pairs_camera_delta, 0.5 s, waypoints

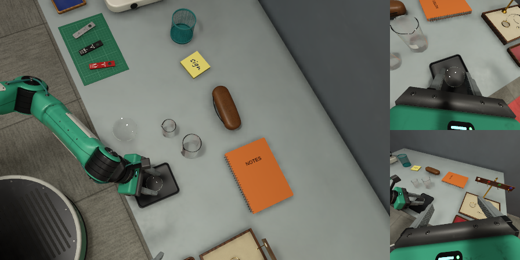R -35 330 899, 51 -41 76, 82 51 -27, 110. L -122 158 1172, 56 33 76, -12 94 -32, 49. Camera 1218, 13 -31 -94

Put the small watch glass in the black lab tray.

R: position x=+0 y=+0 z=+0 rotation rx=+0.0 ry=+0.1 rz=+0.0 | L: position x=-2 y=+3 z=+15 rotation rx=-0.1 ry=+0.4 rz=+0.3 grip=-3
